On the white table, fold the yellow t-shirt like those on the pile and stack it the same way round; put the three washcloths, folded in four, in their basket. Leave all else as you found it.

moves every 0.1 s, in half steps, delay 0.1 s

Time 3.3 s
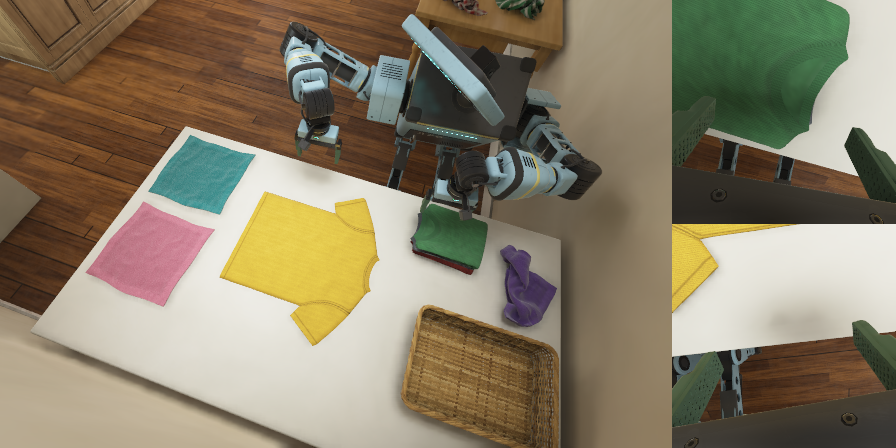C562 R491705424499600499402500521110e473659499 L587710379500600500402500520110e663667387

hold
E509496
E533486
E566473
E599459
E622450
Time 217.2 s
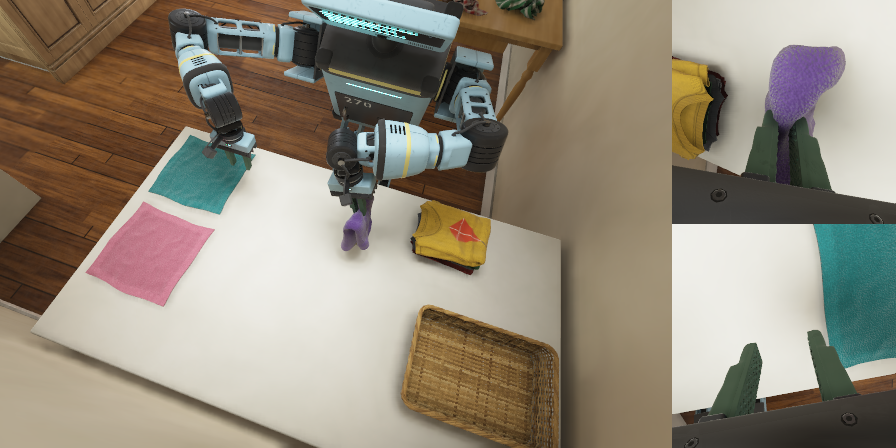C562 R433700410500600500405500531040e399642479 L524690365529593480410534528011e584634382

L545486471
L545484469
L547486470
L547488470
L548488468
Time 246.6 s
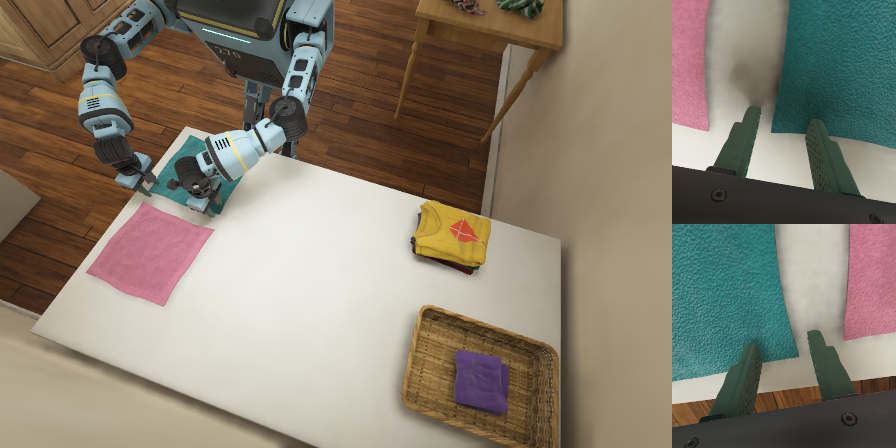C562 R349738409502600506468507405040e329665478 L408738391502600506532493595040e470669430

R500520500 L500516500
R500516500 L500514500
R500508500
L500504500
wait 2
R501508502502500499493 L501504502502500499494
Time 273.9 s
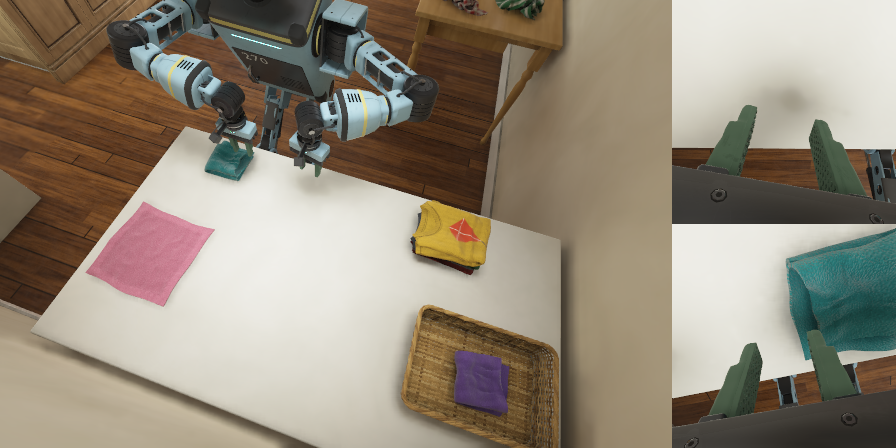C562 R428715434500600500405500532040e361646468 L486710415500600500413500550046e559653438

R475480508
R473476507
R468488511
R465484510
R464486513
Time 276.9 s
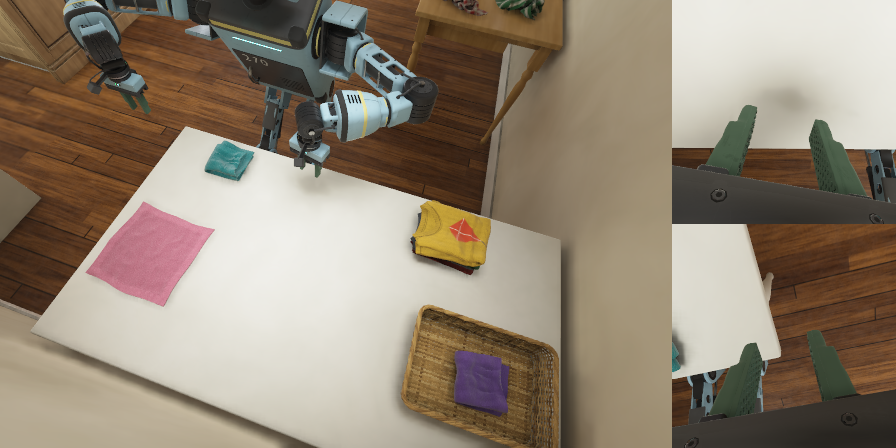C562 R342700463500600500405500532040e308647530 L486710415500600500413500550046e559654438

R481502506
R496500502
hold
hold
L483500507500498500500
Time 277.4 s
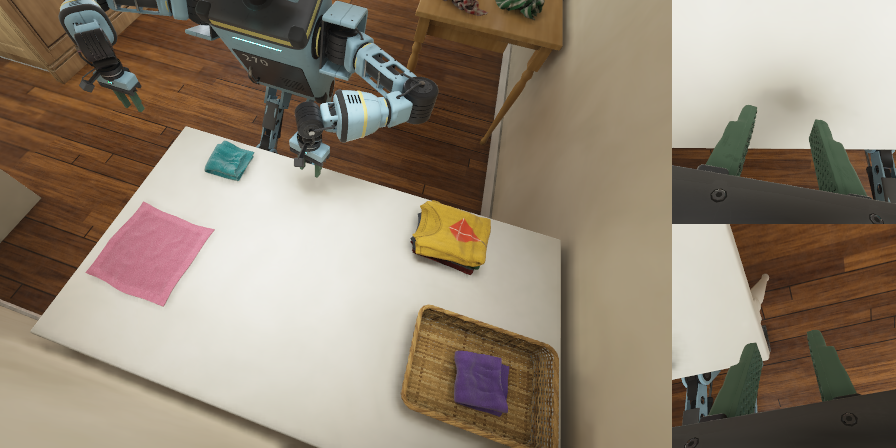C562 R338700464500600500405500532040e307648534 L486710415500600500413500550046e559654438

L466500512
L457500516500498500500
L455500516500496500500
L455500516500496500500
L453500517500496500500e458492476
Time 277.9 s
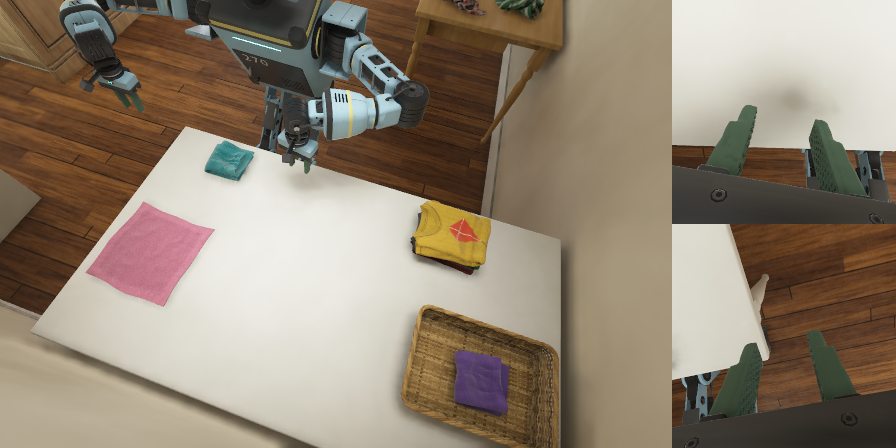C562 R338700464499600500405499532040e307648534 L476710418500600500412500548046e553654433

L449500519500494500500e453490476
L447500519500494500500e452494477
L445500518500496500500e450494477
L445500518501496502500
L444502521501494502500
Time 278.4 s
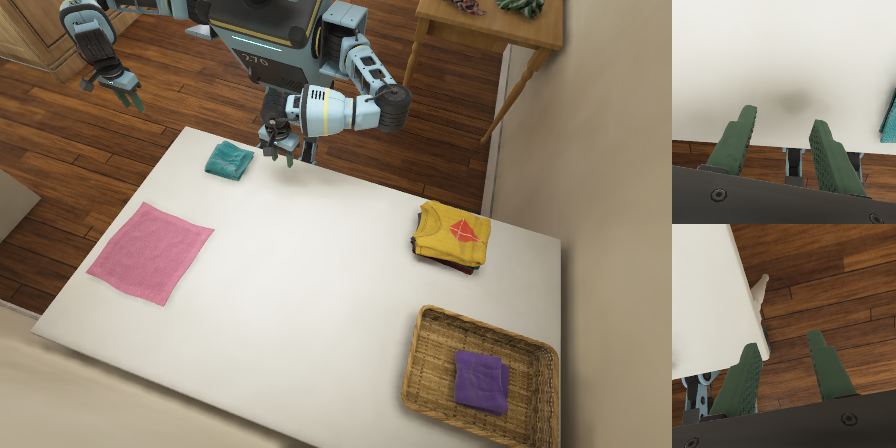C562 R338700464499600500405499532040e307648534 L462710423500600500410500544046e540652427

L442500522500494500500
L442500522500494500500
L441500520500494500500
L441500520500494500500
L442500522500496500500e436494492
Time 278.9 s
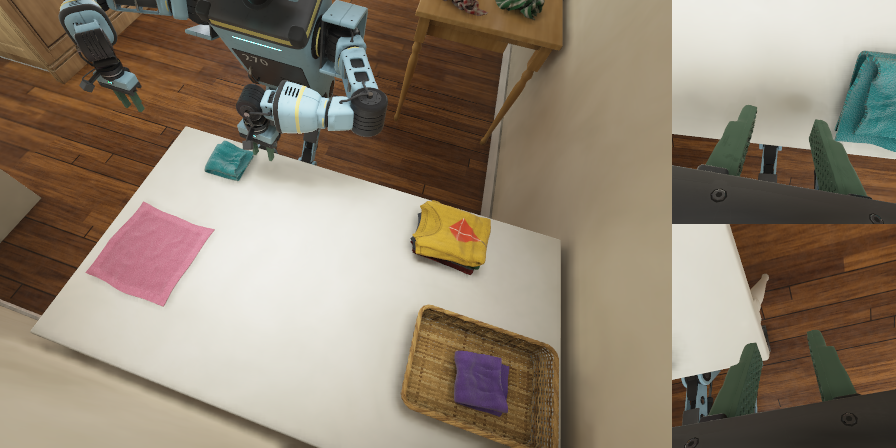C562 R338700464499600500405499532040e307648534 L444710429500600500407500538046e520652421

L442500522500496500500e439488495
L441500520500494500500e440494496
L441500520500494500500
L444500521500494500500
L446500520501494502500
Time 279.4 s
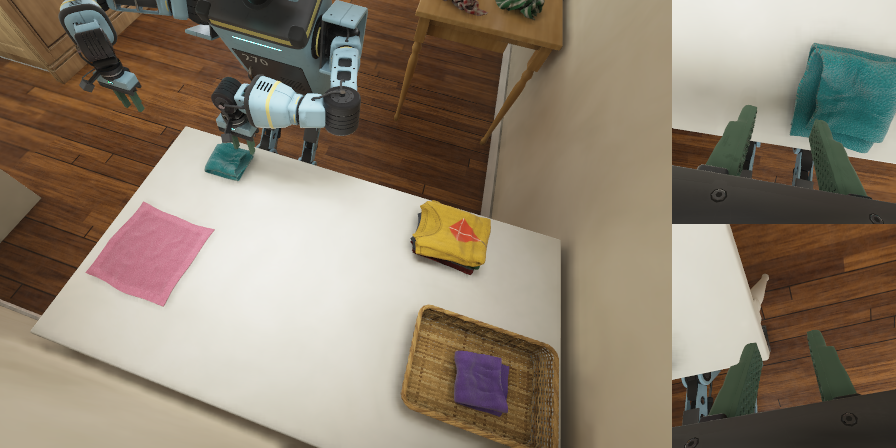C562 R338700464499600500405499532040e307648534 L430710434501600500406501534046e507651420

L445500518499494503500
L447500518498494501500
L447502519499496498500
L451506518498498496500
L454512514498500494500e441498515
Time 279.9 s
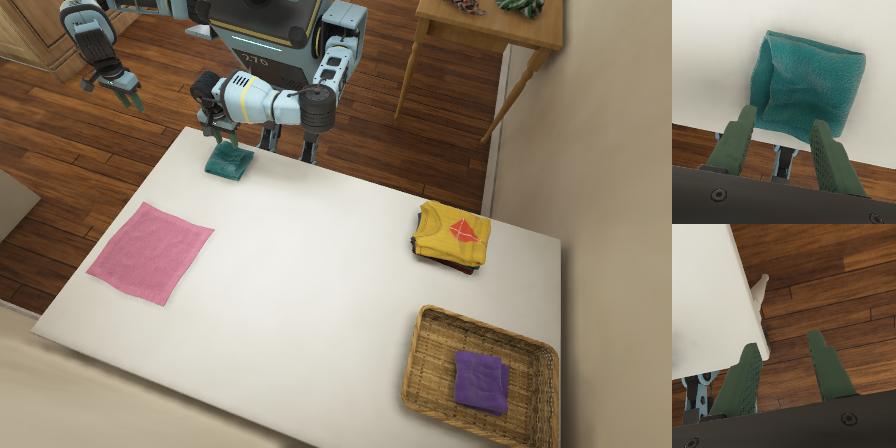C562 R338700464499600500405499532040e307648534 L415711439501600500404501529046e491651422

L458520513497500493500e442500517
L460526514497500493500e445508518
L462530513500500494500e449512519
L464532513498500494500e452514520
L466534512498500494500
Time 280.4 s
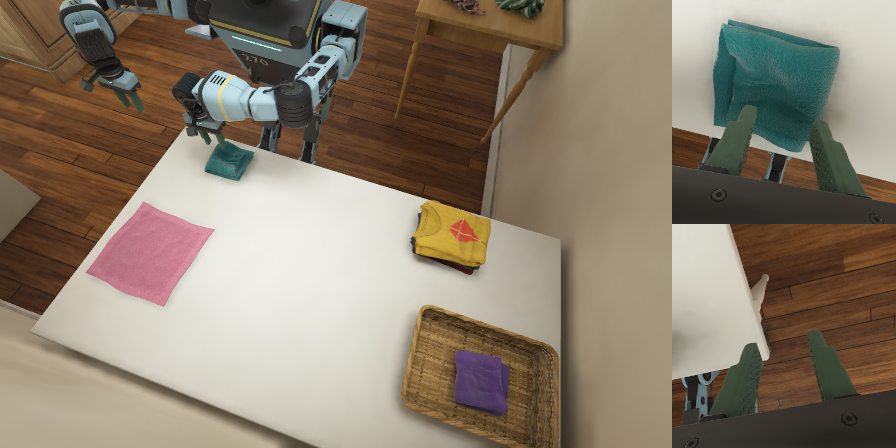C562 R338700464499600500405499532040e307648534 L404717443508600498405508529046e475653427

L468532511498500494500
L469530508498500494500
L473528509498500494500
L485516506
hold
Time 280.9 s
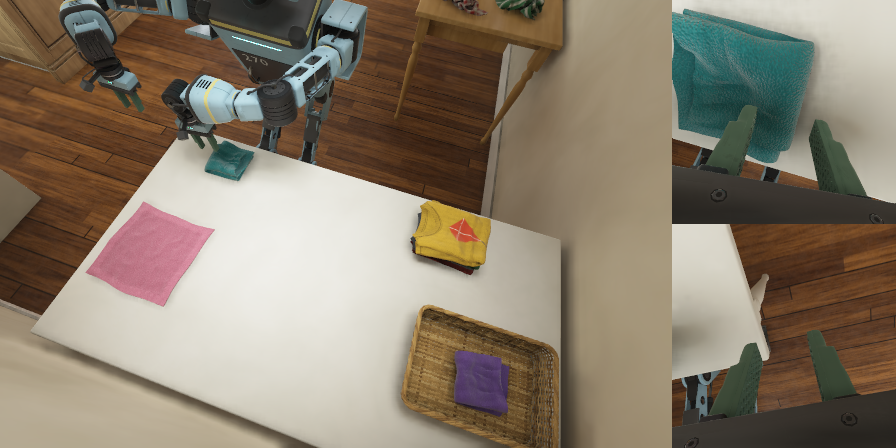C562 R338700464499600500405499532040e307648534 L396725446514599496405514529046e464658433

L500500500
hold
hold
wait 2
L499500498
hold
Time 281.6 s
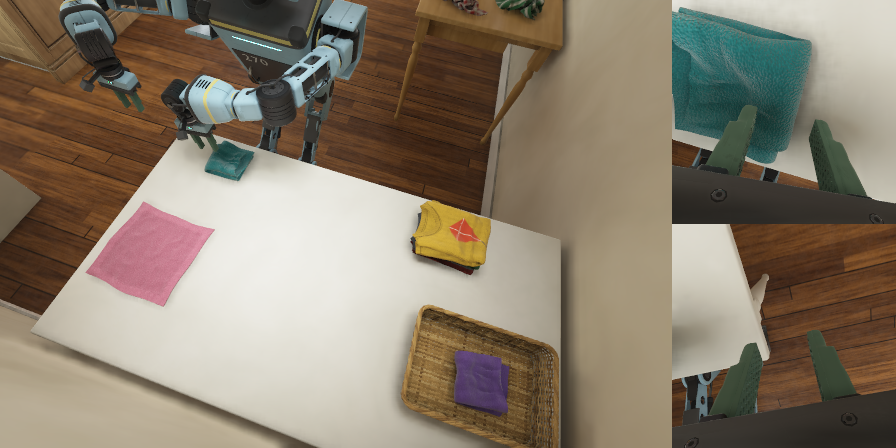C562 R338700464499600500405500532040e307648534 L396725446513599496405514528046e463658433

hold
hold
L500506500
L502512499
L502516499
L502518499
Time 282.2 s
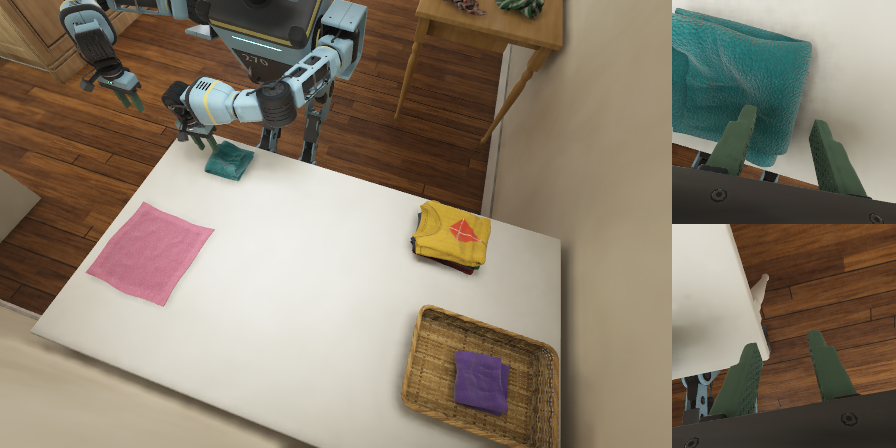C562 R338700464499600500405500532040e307648534 L396727446513599496405514529046e463659433

L502520499
L502520499
L502522499
L502524499
L502522499
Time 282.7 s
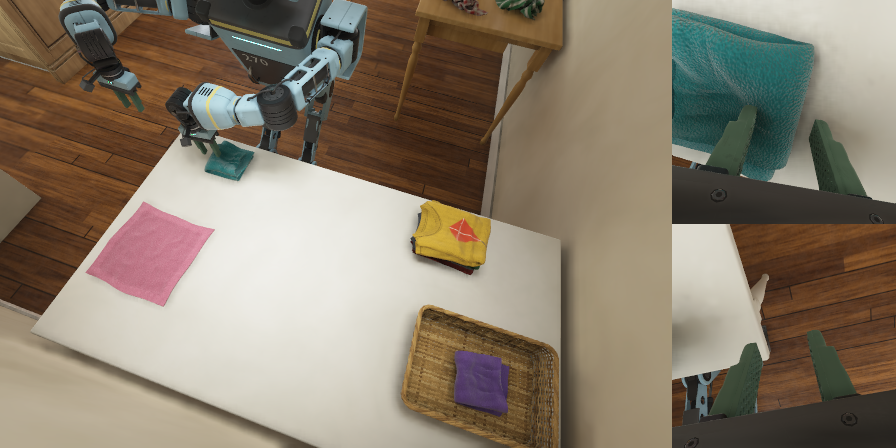C562 R338700464499600500405500532040e307648534 L396733446513599496405514529046e463662433

L499520498
L500520500
L500520500
L500516500
L500514500
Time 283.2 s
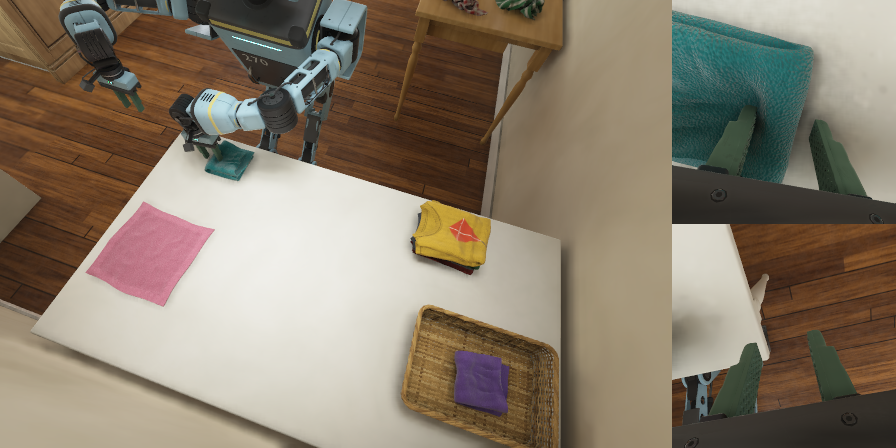C562 R338700464499600500405500532040e307648534 L396739445513599496405514529046e463666434

L500510500
hold
hold
L502506499500500500496e502494499
L506504498499500498491
L506504498500500496500
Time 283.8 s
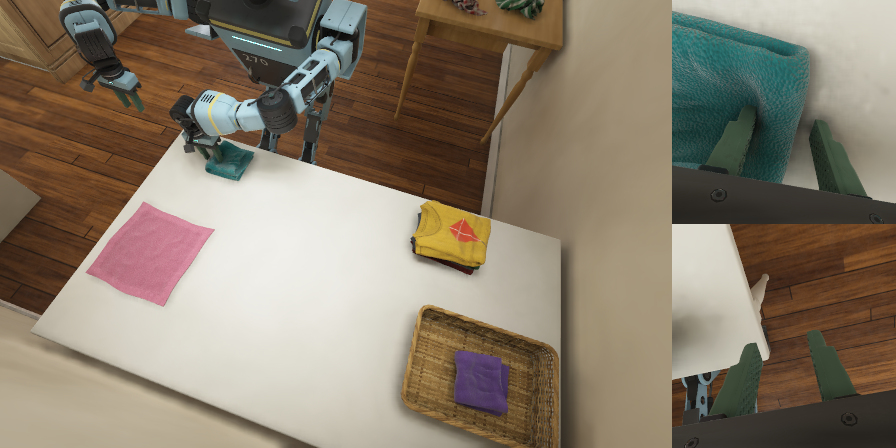C562 R338700464499600500405499532040e307648534 L396739445514599495405515528046e462666434

L506504498500500496487
L507504497498500496500
L506504498498500496494
L506506498498500494500
L506506498498500494494
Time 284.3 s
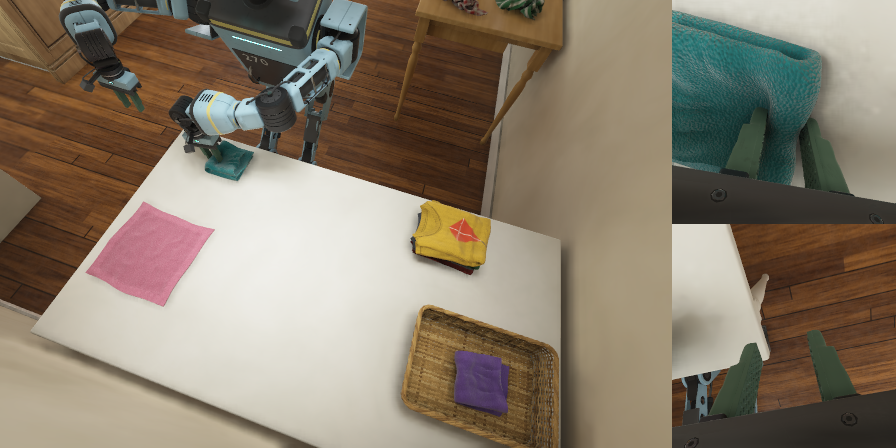C562 R338700464499600500405499532040e307648534 L398739445518598494406519528028e461665435

L506504500499500492500
L506504500499500492495
L507506497498500490500
L507506497497500488490
L506506500497500493490
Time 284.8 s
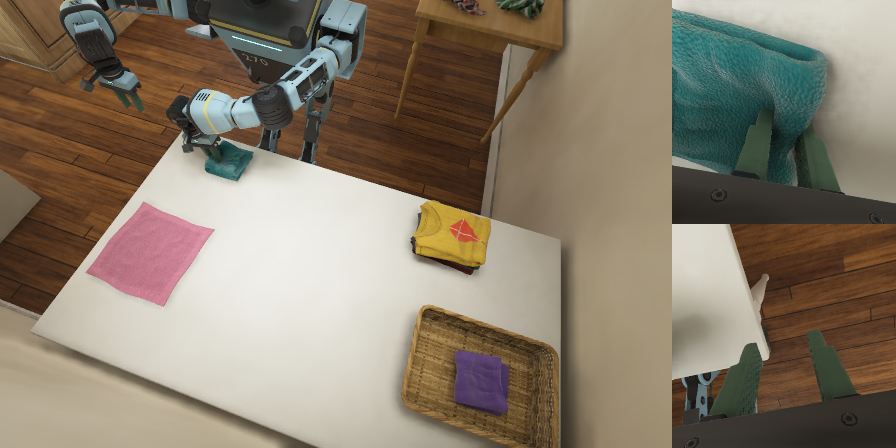C562 R338700464499600500405499532040e307648534 L399739444525596492408526528020e459665436

L504506500498500496493
L504506498500500500493
L502506499500500500493
L502506499500500500493
L502506499502500499494
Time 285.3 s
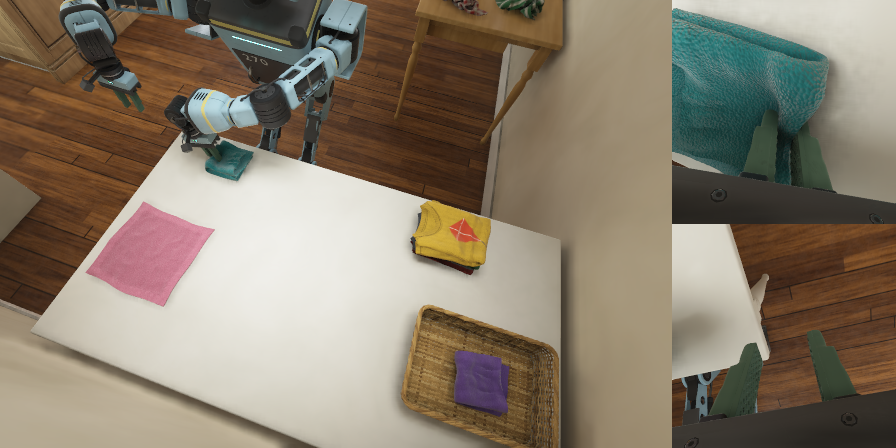C562 R338700464499600500405499532040e307648534 L400739444529595491409530527012e457665438

L502506499502500499494
L502506499500500500494
hold
hold
hold
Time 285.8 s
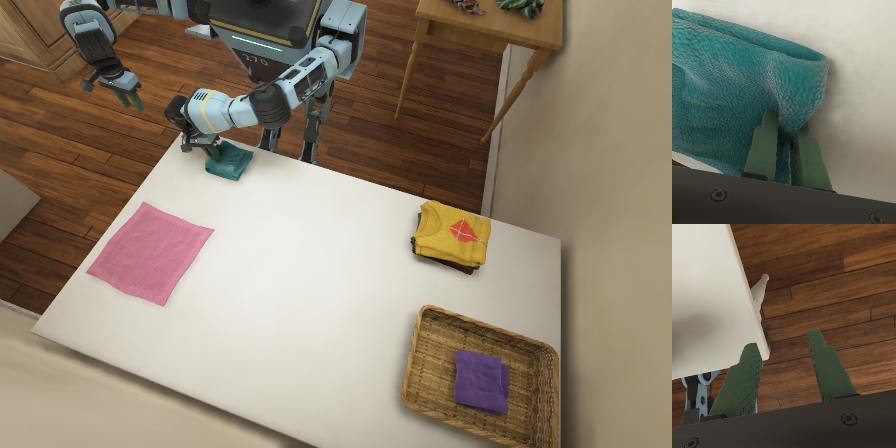C562 R338700464499600500405500532040e307648534 L400739444529595491408530527012e457665438

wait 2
L506490498
L510474498
L510462498500502500495
L510456498500502500495
L512456497500500500495
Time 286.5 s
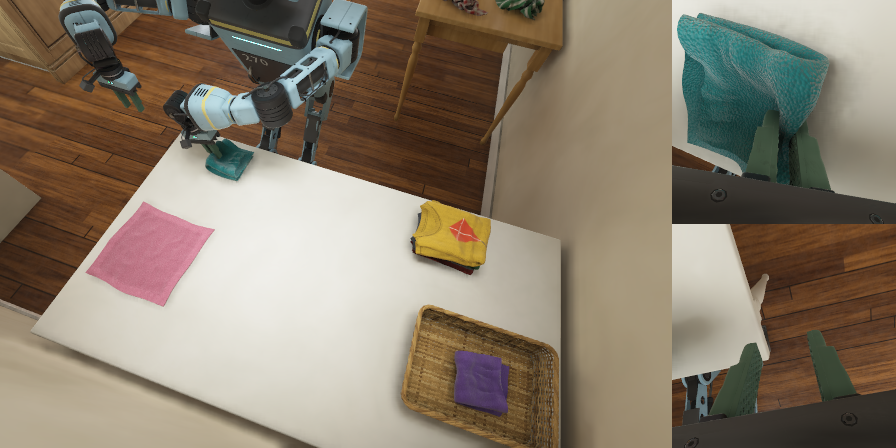C562 R338700464499600500405500532040e307648534 L401733444528595491409530528010e459662436

L514456497e513468490
L516454496499500498500e516462491
L517452493497502499500
L520450490497502499500
L523450486497502497500
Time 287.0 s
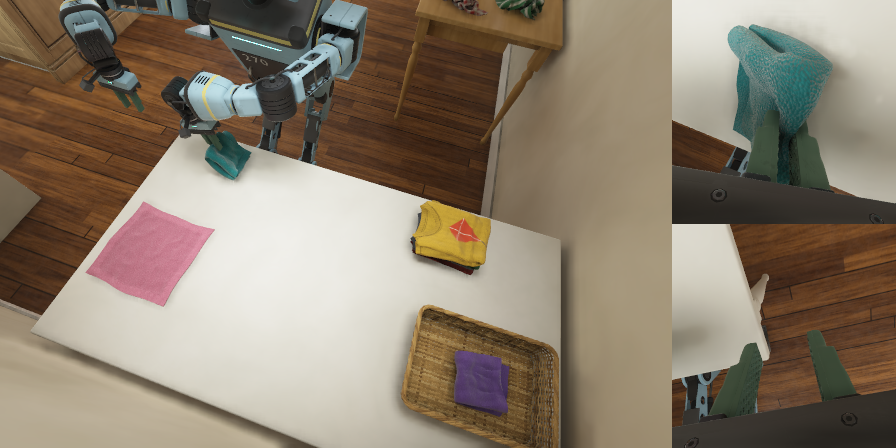C562 R338700464500600500405500532040e307648534 L405720443528595490409530528010e463654433

L525448483495502498500
L527446480495502498500
L529446475495502498500
L532448472496502500500e535458490
L534450471496502500500e535444496
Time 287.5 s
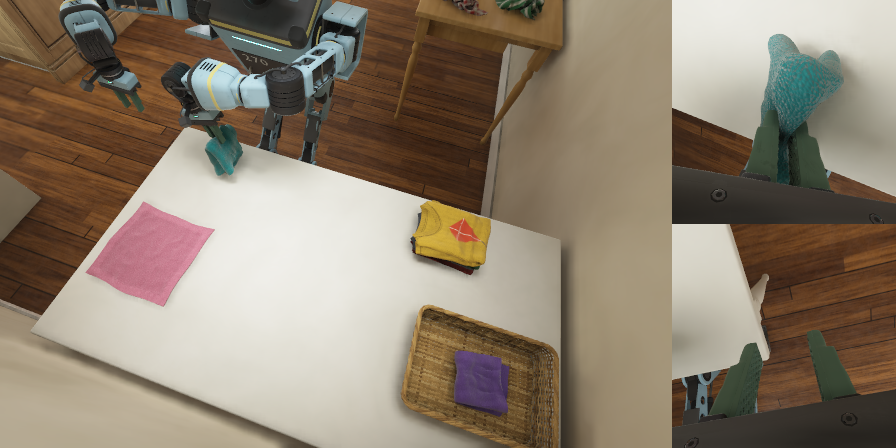C562 R338700464500600500405500532040e307648534 L413704436529595485410532528010e473643430

L535454470495502498500e532446500
L537462470495502498500e537464496
L538466467495502498500e540476492
L538472467e540482492
L539476469
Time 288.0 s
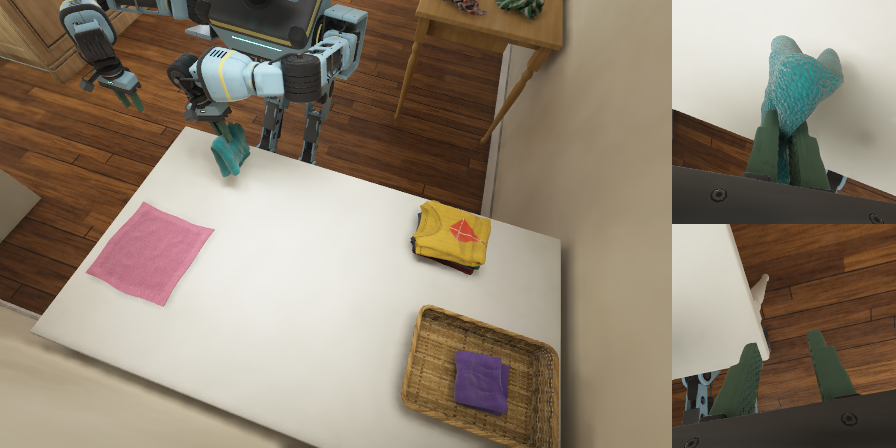C562 R338700464499600500405500532040e307648534 L422695429529594480410534528010e481634429

L539480469
L540478466498502501500e542476498
L541480464e545464503
L542480465e544474501
L543482463e544490497
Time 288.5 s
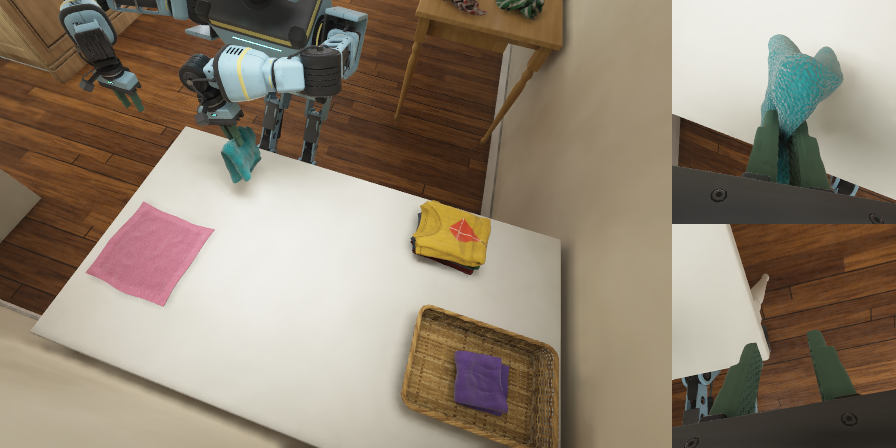C562 R338700464499600500405500532040e307648534 L435688419529594479410534529010e496627427

L544484460e546496496
L546482459e542496498
L546482459e545496499
L546484460e543498500
L546486460e541500500
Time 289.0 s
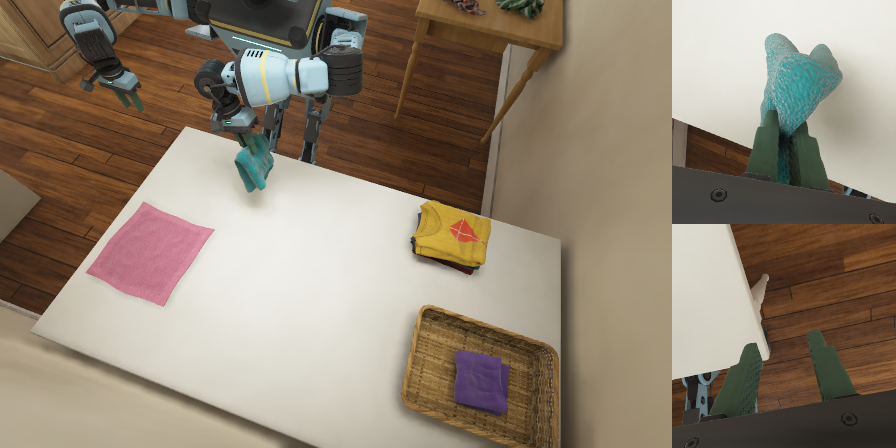C562 R338700464500600500405500532040e307648534 L446684409529594480410534529010e506626427

L547488457499502498500e539500501
L547488457
L547488457
L545490458
L545490458
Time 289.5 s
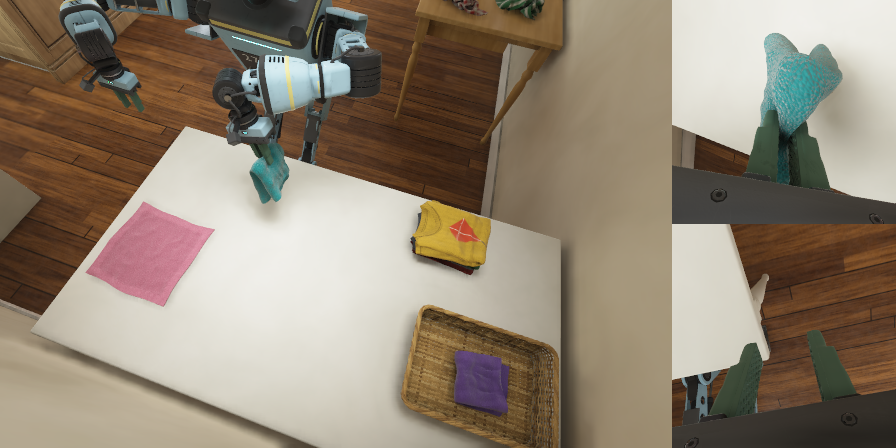C562 R338700464500600500405500532040e307648534 L459681397529593479411534529010e517627427

L545492458
L545492458
L543494458e526500506
L543494458e525498507
L542494459
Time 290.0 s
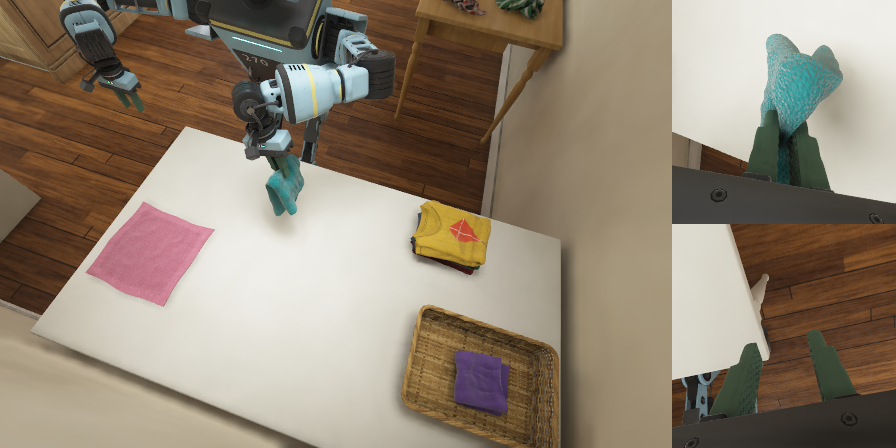C562 R338700464500600500405500532040e307648534 L473679384529593479411534530010e526628428

L542494459
L541498462500502500500
L539498463
L537498463
L536498466
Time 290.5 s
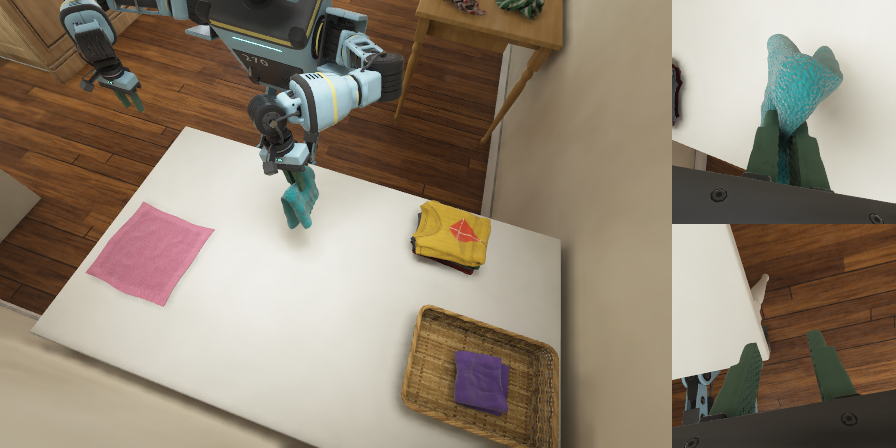C562 R338700464499600500405500532040e307648534 L483678375529593479411534530010e531630429

L533500469
L520500481
L506500493
hold
hold
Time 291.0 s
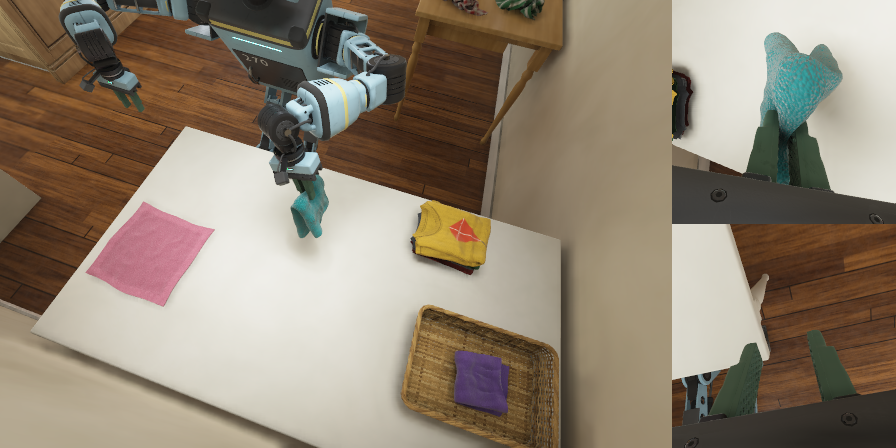C562 R338700464499600500405500532040e307648534 L488678369529593479411534530010e533632429

hold
hold
hold
hold
hold
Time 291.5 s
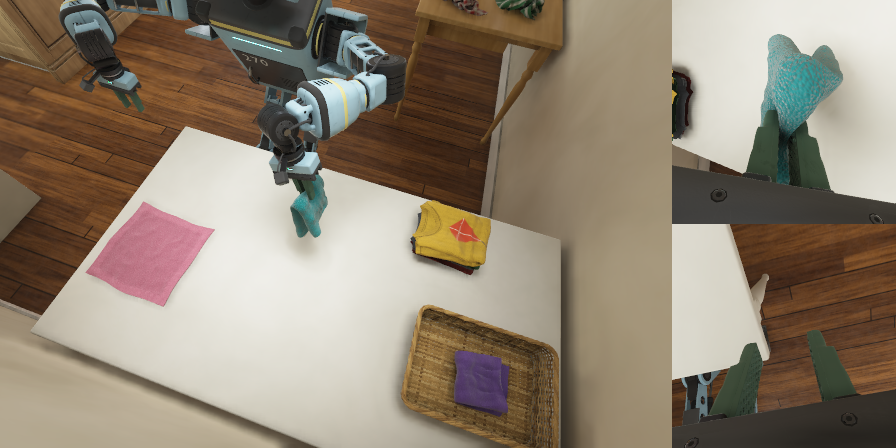C562 R338700464499600500405500532040e307648534 L488678369529593479411534530010e533632429

hold
hold
hold
hold
hold
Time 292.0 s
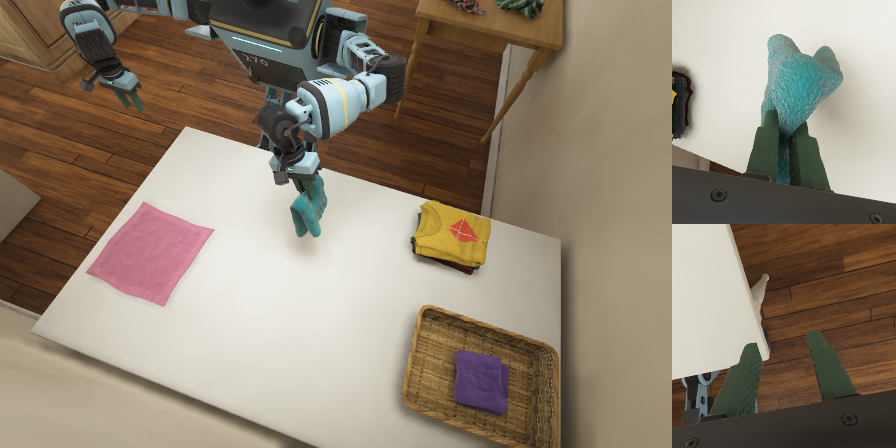C562 R338700464499600500405500532040e307648534 L488678370529593479411534530010e533632429

hold
hold
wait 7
B500501500
B501503500
B502506500
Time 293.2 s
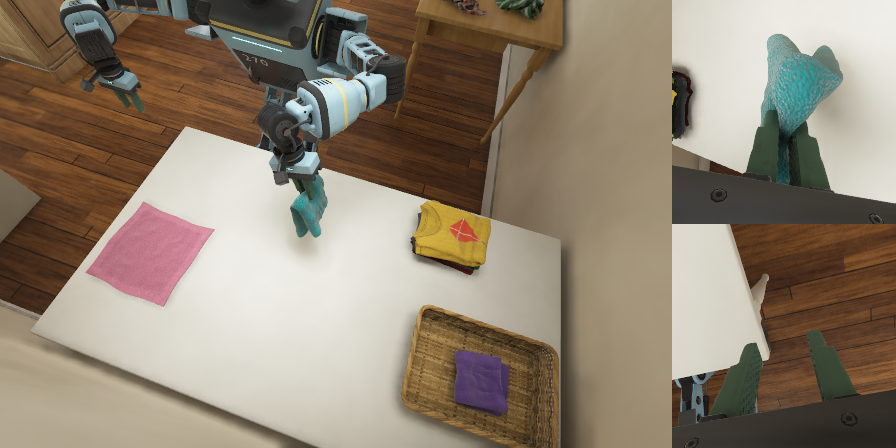C562 R338700464500600500405500532040e307648534 L488678369529593479411534530010e533632429

B503509500
B504511500
B505513501
B506516501
B506518501
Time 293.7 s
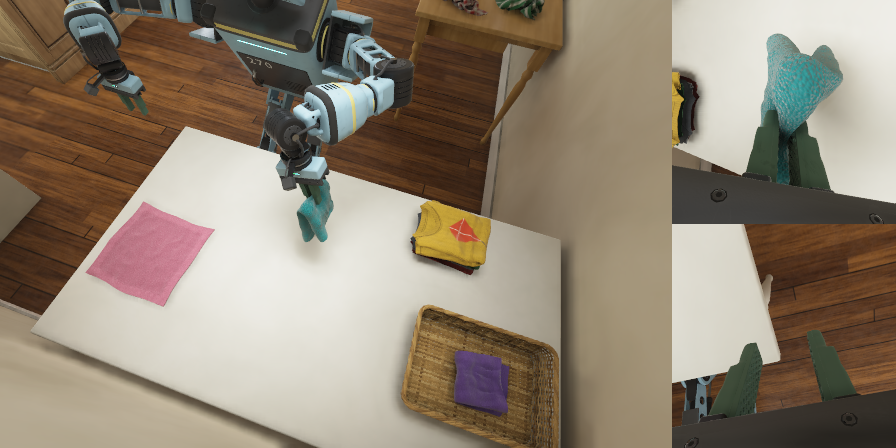C562 R343700460500600500405500532040e311648531 L493678366529593479411534530010e537632425

B507520500
B507522500
B508525501
B509527501
B510528501
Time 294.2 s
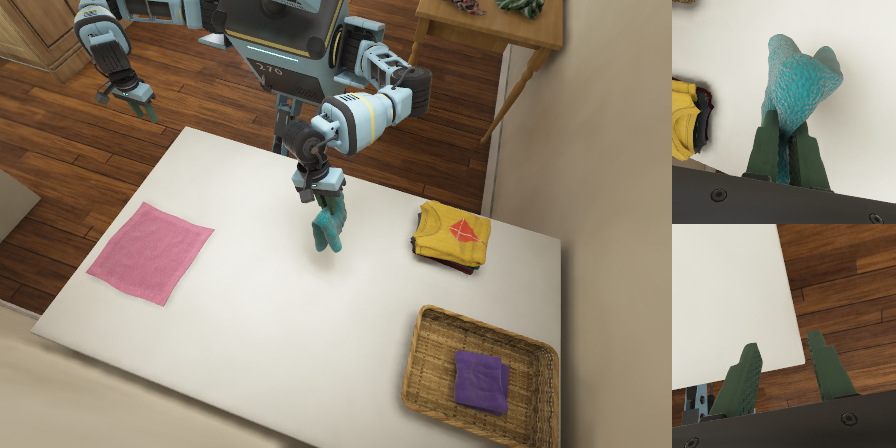C562 R353700452500600500405500531040e321648523 L504678358529593479411534530010e547632418

B510529501
B511531501
B511533501
B511534501
B512535501
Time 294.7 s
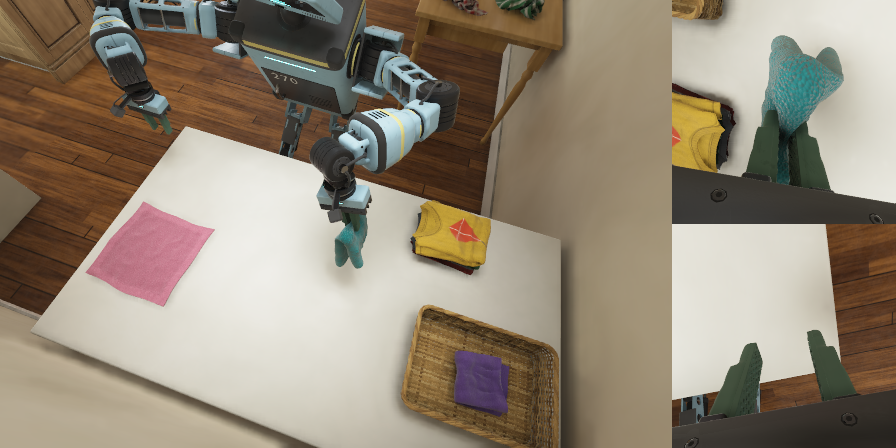C562 R368700440500600500405500531040e335648511 L519678347529593479411534530010e561631407

B513537501
B513538501
B513538501
B513538501
B513540501
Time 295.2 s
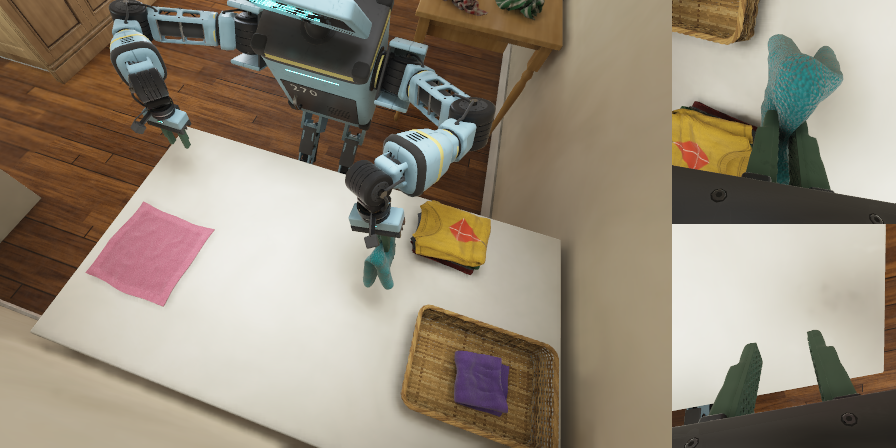C562 R385700427499600500405499531040e352648498 L536678334529593479411534529010e578632395

B513540501
B514540501
B514539502
B513539502
B513539501
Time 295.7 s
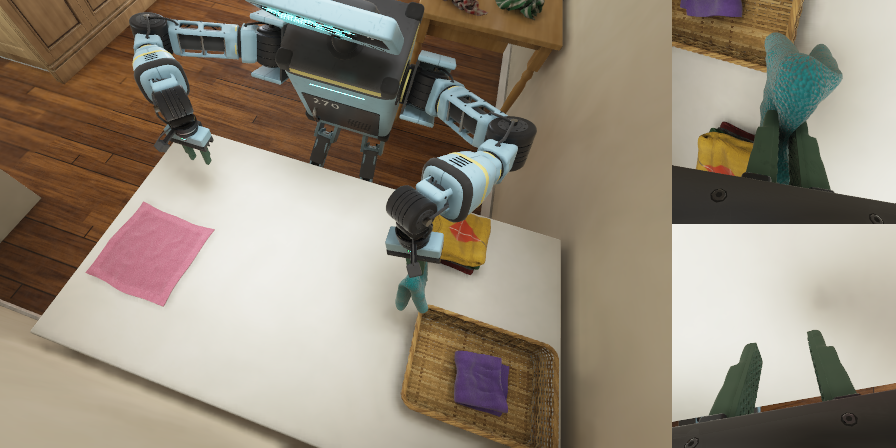C562 R404700412499600500405499530040e370648483 L556678320529593480411534529010e597632381

B513539501
B513539501
B513538501
B513536501
B512536501
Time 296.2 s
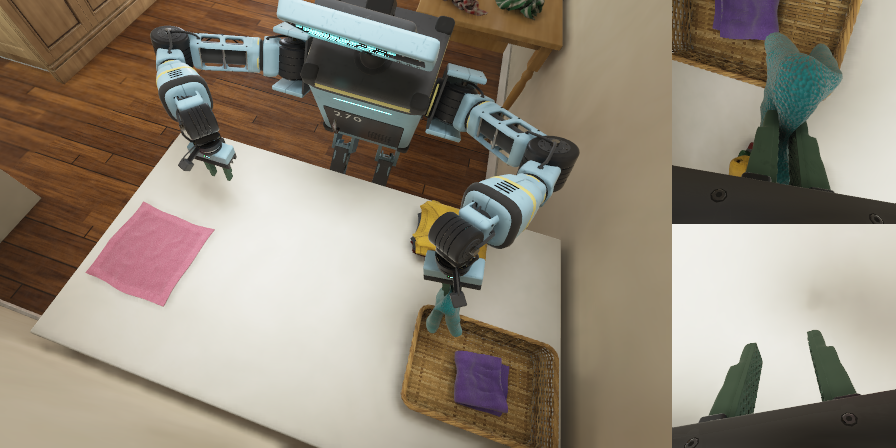C562 R422700398499600500405499530040e388648469 L574678306529593480410534528010e616632368

B512535501
B511533501
B511531501
B510530501
B509528501
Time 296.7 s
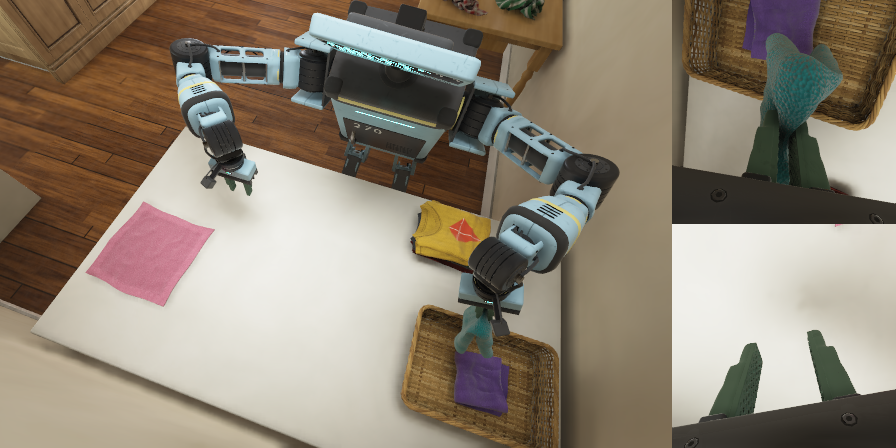C562 R437700386499600500404499529040e404648456 L590678295529593480410534528010e632632356

B509527501
B509525501
B508522500
B507520500
B506518501
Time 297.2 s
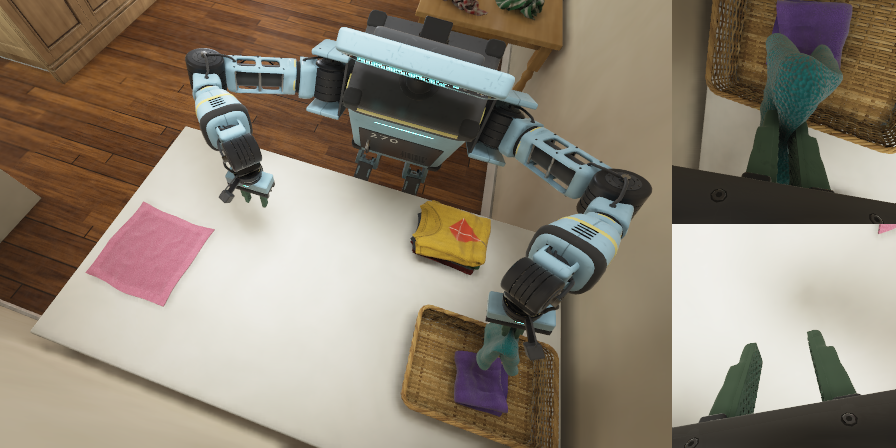C562 R450700376499600500404499529040e418648446 L603678286530593480410534528010e646632346

B505516501
B504513500
B504511500
B503509500
B502506500
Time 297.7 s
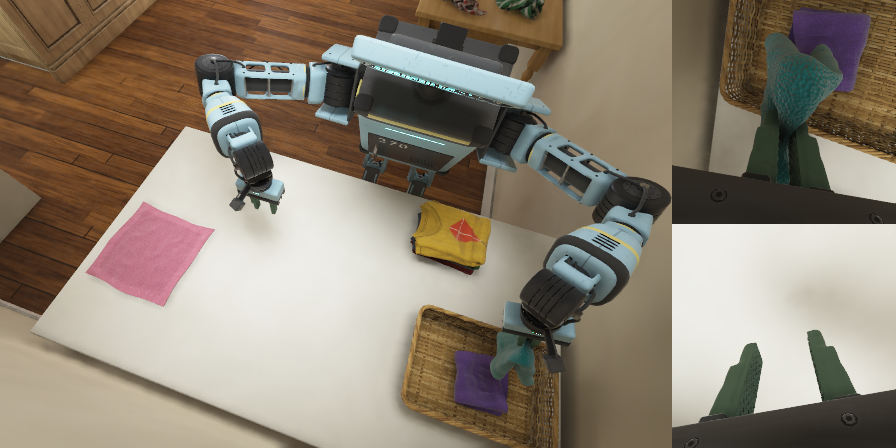C562 R456700372499600500404499529040e423648442 L609678282530593480410534528010e651632342

B501504500
hold
hold
hold
hold
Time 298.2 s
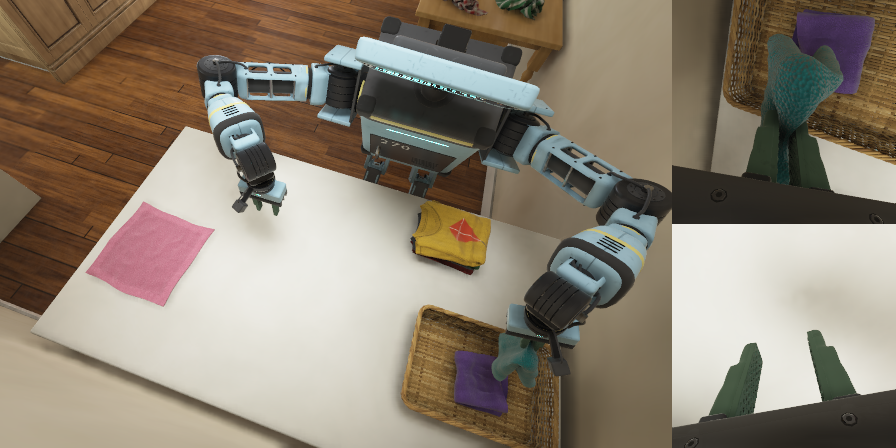C562 R457700371499600500404499529040e424648440 L610678281530593480410534528010e653632341

hold
E505499
E526493
E553485
E573479
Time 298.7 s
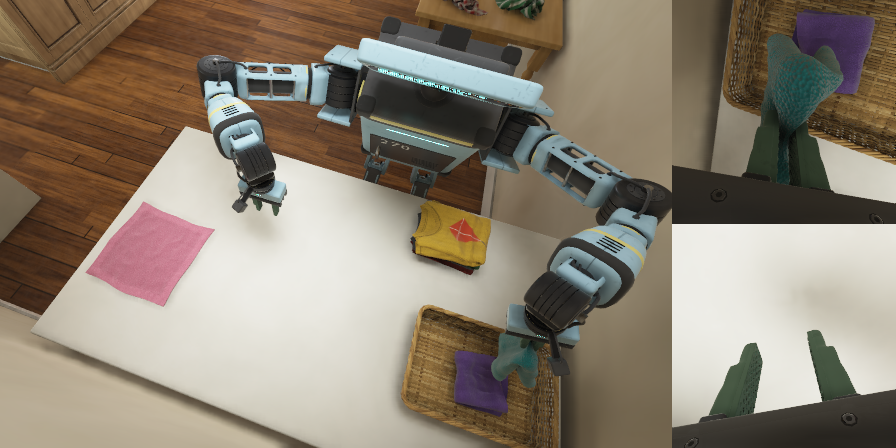C562 R457700371499600500404500529040e424648440 L610678281530593480410534528010e653632341

E572479
E550485
hold
hold
hold
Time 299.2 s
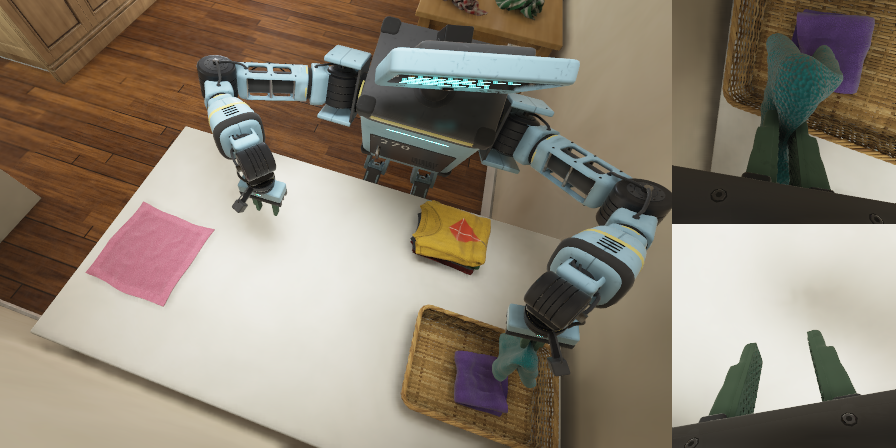C562 R457700371499600500404500529040e424648440 L610678281530593480410534528010e653632341

hold
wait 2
L508504488500500498500
L514508476500500496500
L516512472500500494500
L516514472498500494500
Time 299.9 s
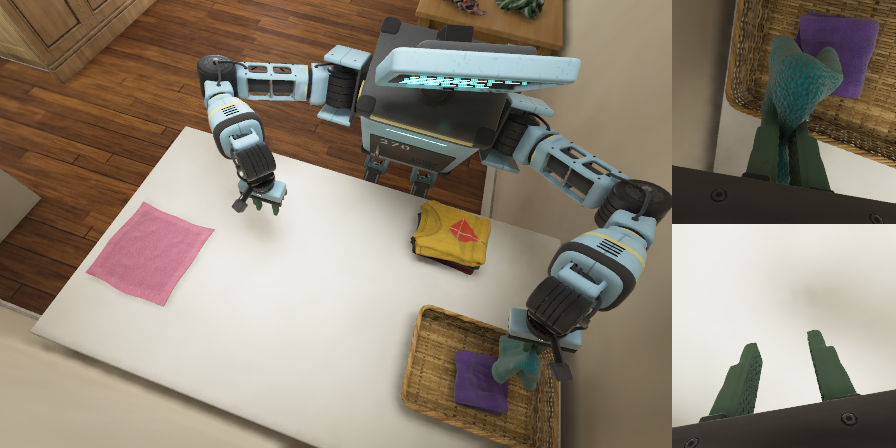C562 R457700371499600500404500529040e424648440 L612679278531593480411535528010e652632341

L516516472498500494500
L516518472500500494500
L516518472500500494500
L514522472500500494500
L514524472498498492500
